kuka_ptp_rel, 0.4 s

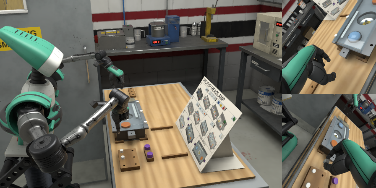R joints 98 75 -73 118 122 -76 -44, 405 -192 145, 1 0 -100, 4 100 0, 4, tips 15 33 124, 16 59 125, 7 45 62, -10 43 56, -22 42 51. L joints 76 94 -53 122 98 -63 0, 449 318 136, 1 0 -100, -87 49 -1, 22, tips 15 -21 124, 15 -73 125, 6 -43 74, -10 -40 66, -21 -39 59. Torso joints 209. Base. Camera 348 -1269 773, 14 91 -40, 99 -17 -3

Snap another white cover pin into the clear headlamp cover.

R: PTP_REL {A1 3.90, A2 -14.40, A3 -2.39, A4 1.45, A5 -6.19, A6 5.50, A7 15.62}
R: GRIP(0.0)
L: PTP_REL {A1 0.11, A2 0.07, A3 0.11, A4 0.02, A5 0.13, A6 -0.11, A7 -0.02}
L: GRIP(22.0)
SET_torso({t1 -0.9})
